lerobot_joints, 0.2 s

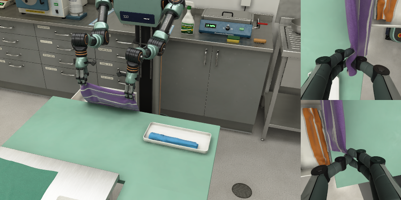R joints 48 -12 67 -6 -104 6, 670 -123 1019, 19 7 -98, 98 0 19, 0, tips 0 -6 144, 12 2 147, -12 2 146. L joints 44 -10 65 -4 -102 5, 651 134 969, 12 -7 -99, -99 0 -12, 0, tips 0 7 146, 12 -3 147, -12 -5 148. Torso joints 779. Base. Camera 1991 641 1884, -80 -24 -55, -29 96 1
{"right_j1.pos": 48.3, "right_j2.pos": -11.9, "right_j3.pos": 66.7, "right_j4.pos": -5.7, "right_j5.pos": -103.7, "right_j6.pos": 6.0, "right_grip.pos": 0, "right_thumb_x.pos": 0.0, "right_thumb_y.pos": -6.1, "right_thumb_z.pos": 144.2, "right_index_x.pos": 11.5, "right_index_y.pos": 1.6, "right_index_z.pos": 146.7, "right_middle_x.pos": -11.5, "right_middle_y.pos": 2.1, "right_middle_z.pos": 145.7, "left_j1.pos": 44.4, "left_j2.pos": -10.4, "left_j3.pos": 65.1, "left_j4.pos": -4.2, "left_j5.pos": -102.3, "left_j6.pos": 5.2, "left_grip.pos": 0, "left_thumb_x.pos": 0.0, "left_thumb_y.pos": 7.0, "left_thumb_z.pos": 145.9, "left_index_x.pos": 11.5, "left_index_y.pos": -3.2, "left_index_z.pos": 147.2, "left_middle_x.pos": -11.5, "left_middle_y.pos": -4.9, "left_middle_z.pos": 147.5, "t1.pos": 779.5, "forward.pos": 0.0, "left.pos": 0.0, "turn_left.pos": 0.0}

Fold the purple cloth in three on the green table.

{"right_j1.pos": 47.9, "right_j2.pos": -12.0, "right_j3.pos": 67.7, "right_j4.pos": -5.8, "right_j5.pos": -104.2, "right_j6.pos": 5.8, "right_grip.pos": 0, "right_thumb_x.pos": 0.0, "right_thumb_y.pos": 16.9, "right_thumb_z.pos": 130.3, "right_index_x.pos": 11.5, "right_index_y.pos": -17.8, "right_index_z.pos": 135.2, "right_middle_x.pos": -11.5, "right_middle_y.pos": -15.3, "right_middle_z.pos": 136.1, "left_j1.pos": 44.0, "left_j2.pos": -10.5, "left_j3.pos": 66.2, "left_j4.pos": -4.4, "left_j5.pos": -102.8, "left_j6.pos": 5.1, "left_grip.pos": 0, "left_thumb_x.pos": 0.0, "left_thumb_y.pos": -20.7, "left_thumb_z.pos": 128.8, "left_index_x.pos": 11.5, "left_index_y.pos": 18.5, "left_index_z.pos": 135.0, "left_middle_x.pos": -11.5, "left_middle_y.pos": 17.7, "left_middle_z.pos": 135.1, "t1.pos": 779.5, "forward.pos": 0.5, "left.pos": 0.0, "turn_left.pos": 0.0}
